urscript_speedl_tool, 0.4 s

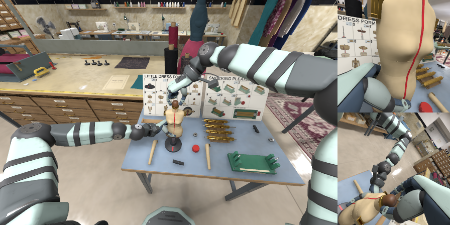R 29 293 354, -1 100 0, -99 -1 -11, 17, tips 14 20 104, 12 61 105, 5 37 58, -8 35 52. L 33 479 352, 83 54 -15, -18 1 -98, 55, tips 13 -9 105, 18 -78 107, 4 -74 106, -11 -74 102. Base. Head 5 44. Camera 620, 0 70 71, 100 0 0

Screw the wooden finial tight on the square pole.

speedl(in_tool([0.000, 0.000, 0.000, 0.00, 0.00, 0.00]), a=5) # right
rq_move(242) # right
set_thumb([-0.030, 0.026, 0.001]) # right
set_index([0.030, -0.026, -0.001]) # right
set_middle([0.000, 0.000, 0.000]) # right
set_ring([0.000, 0.000, 0.000]) # right
speedl(in_tool([0.000, 0.000, 0.000, 0.00, 0.00, 0.00]), a=5) # left
rq_move(129) # left
set_thumb([0.000, 0.000, 0.000]) # left
set_index([0.000, 0.000, 0.000]) # left
set_middle([0.000, 0.000, 0.000]) # left
set_ring([0.000, 0.000, 0.000]) # left
set_base([0.000, 0.000, 0.000])
set_head([0.00, 0.00])
